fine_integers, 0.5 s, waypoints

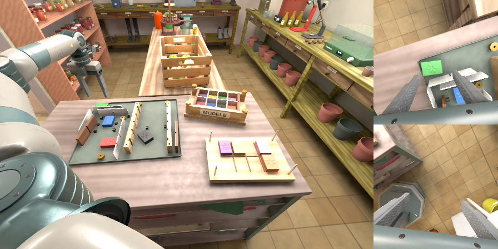R 432 -378 1032, 0 0 -100, 0 -100 0, 128. L 450 831 942, -1 -1 -100, 50 -87 1, 82. Base. Head 34 45. Camera 121 47 1430, 59 40 -71, 56 -83 0
43191,-37756,103191,31415,-12,-18,12800,44972,83056,94172,30270,8135,-114,8173,0,0,0,5989,7803

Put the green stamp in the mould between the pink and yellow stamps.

43186,-37758,103157,31420,-10,-16,12800,44823,84544,88638,30373,8089,-30,8173,-20,6,-1,5987,7803
